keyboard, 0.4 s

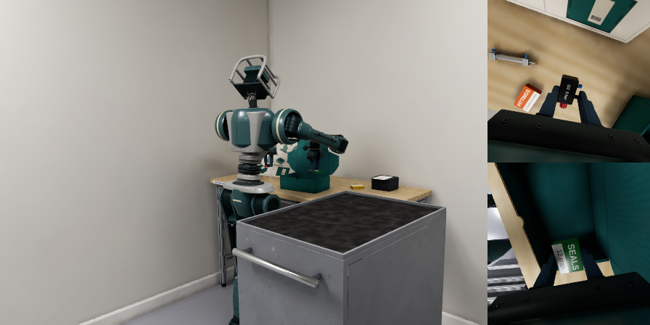R 423 407 2361, 0 100 0, 66 0 75, 43. L 162 418 2714, 0 100 0, 78 0 -63, 36. Base. Camera 533, 0 14 99, 100 3 0

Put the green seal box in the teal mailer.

R> a4 f2 w4 e1 x10 L> x10
